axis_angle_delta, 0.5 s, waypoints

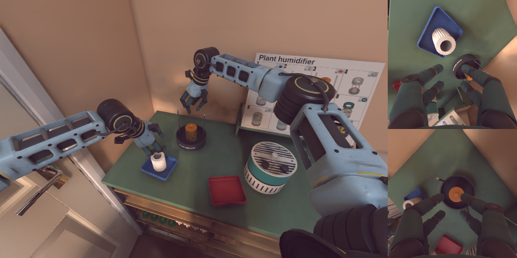R 650 -255 1039, 24 16 -96, 19 -97 -11, 28, tips 19 -22 131, 19 22 131, -19 22 131, -19 -22 131. L 542 -70 995, 27 -40 -88, 93 -13 34, 32, tips 18 24 131, 19 -24 131, -19 -24 131, -19 24 131. Base. Head -24 42. Camera 132 -35 1419, 68 -30 -67, -41 -91 0

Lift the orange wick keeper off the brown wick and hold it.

right position: 2.3 0.9 -0.2; rotation: -0.35 -0.10 0.93 17.9; gripper: 2.9; thumb: 0.0 0.0 0.0; index: 0.0 0.0 0.0; middle: 0.0 0.0 0.0; ring: 0.0 0.0 0.0
left position: -0.1 0.0 0.0; rotation: -0.91 0.04 -0.41 0.1; gripper: 3.2; index: 0.0 0.0 0.0; middle: 0.0 0.0 0.0; ring: 0.0 0.0 0.0
base: 0.0 0.0 0.0
